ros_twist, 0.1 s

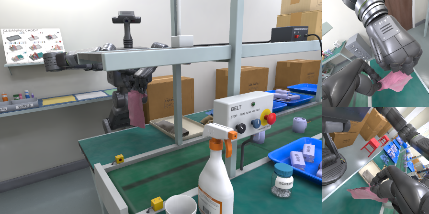R 409 -174 244, 10 2 -99, -20 98 0, 0, tips 17 42 125, 24 53 125, 7 50 126, -10 43 56, -22 42 51. L 501 -155 245, -10 -2 -100, -20 98 0, 0, tips 16 -31 125, 24 -46 124, 7 -46 124, -10 -43 56, -22 -42 51. Base. Camera 1482 -620 461, -83 49 -27, 51 86 -5

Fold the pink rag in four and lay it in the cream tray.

right_twist: {linear: {x: -0.009, y: 0.113, z: 0.055}, angular: {x: 0.01, y: -0.01, z: -0.12}}
right_gripper: {position: 0.001}
right_thumb: {thumb_x: 0.000, thumb_y: 0.000, thumb_z: 0.000}
right_index: {index_x: 0.000, index_y: 0.000, index_z: 0.000}
right_middle: {middle_x: 0.000, middle_y: 0.000, middle_z: 0.000}
right_ring: {ring_x: 0.000, ring_y: 0.000, ring_z: 0.000}
right_little: {little_x: 0.000, little_y: 0.000, little_z: 0.000}
left_twist: {linear: {x: -0.005, y: 0.107, z: 0.057}, angular: {x: 0.01, y: 0.00, z: -0.04}}
left_gripper: {position: 0.000}
left_thumb: {thumb_x: 0.000, thumb_y: 0.000, thumb_z: 0.000}
left_index: {index_x: 0.000, index_y: 0.000, index_z: 0.000}
left_middle: {middle_x: 0.000, middle_y: 0.000, middle_z: 0.000}
left_ring: {ring_x: 0.000, ring_y: 0.000, ring_z: 0.000}
left_little: {little_x: 0.000, little_y: 0.000, little_z: 0.000}
cmd_vel: {linear: {x: 0.000, y: 0.000}, angular: {z: 0.00}}
